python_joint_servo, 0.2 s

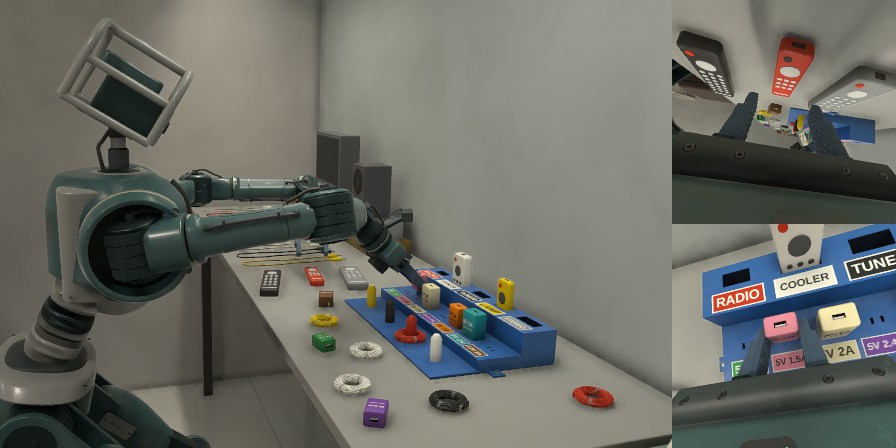R joints 101 14 -106 82 56 -64 81, 640 -26 63, 71 0 -70, 0 -100 0, 33. L joints 86 59 -86 68 -45 90 -91, 502 309 60, -11 -72 -68, 99 -16 1, 60. Torso joints 245. Base. Camera 16 -1301 463, 32 93 -19, 95 -32 2
right.servo_j([1.757, 0.248, -1.847, 1.435, 0.985, -1.125, 1.414])
right.gripper.move(0.033)
left.servo_j([1.500, 1.031, -1.495, 1.183, -0.790, 1.574, -1.584])
left.gripper.move(0.060)
torso.move(0.245)
base.move(0.000, 0.000, 0.000)

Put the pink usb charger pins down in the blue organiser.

right.servo_j([1.747, 0.247, -1.851, 1.438, 0.972, -1.123, 1.424])
right.gripper.move(0.023)
